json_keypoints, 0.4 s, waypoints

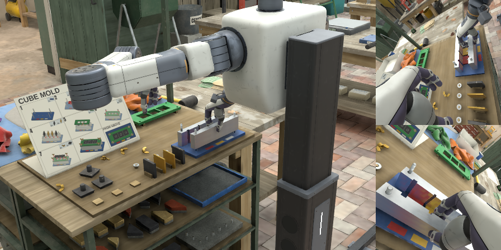R 376 -88 85, 1 -1 -100, 100 1 1, 17, tips 16 30 124, 24 62 126, 7 62 126, -10 43 56, -22 42 51. L 385 211 263, 0 0 -100, -53 85 0, 61, tips 15 -9 125, 24 -85 126, 6 -84 126, -10 -40 66, -22 -39 60. Base. Camera -837 1092 861, 69 -59 -41, -67 -75 -4
{"right": {"points": [375.4, -87.3, 204.7, 357.5, -88.4, 84.6, 394.6, -88.0, 84.8], "thumb": [15.7, 29.9, 124.2], "index": [24.3, 61.8, 125.7], "middle": [6.9, 62.2, 125.5], "ring": [-10.0, 43.3, 55.7], "little": [-21.8, 41.8, 50.5]}, "left": {"points": [384.4, 210.2, 383.1, 363.4, 244.6, 263.1, 406.5, 176.5, 263.1], "thumb": [15.0, -9.0, 124.7], "index": [24.0, -84.7, 125.8], "middle": [6.2, -84.5, 125.8], "ring": [-9.8, -40.4, 65.9], "little": [-21.7, -38.6, 59.6]}, "base": [0.0, 0.0, 0.000]}

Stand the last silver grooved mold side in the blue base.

{"right": {"points": [374.9, -87.0, 196.1, 364.6, -88.0, 76.0, 386.6, -87.7, 76.2], "thumb": [19.5, 60.1, 112.1], "index": [21.5, 45.5, 118.8], "middle": [5.5, 47.5, 118.0], "ring": [-10.3, 42.7, 56.0], "little": [-21.4, 41.8, 50.5]}, "left": {"points": [383.8, 210.4, 383.3, 362.9, 244.8, 263.3, 405.9, 176.7, 263.3], "thumb": [15.0, -9.2, 124.7], "middle": [6.1, -84.3, 125.8], "ring": [-9.8, -40.4, 66.0], "little": [-21.5, -38.6, 59.6]}, "base": [0.0, 0.2, 0.000]}
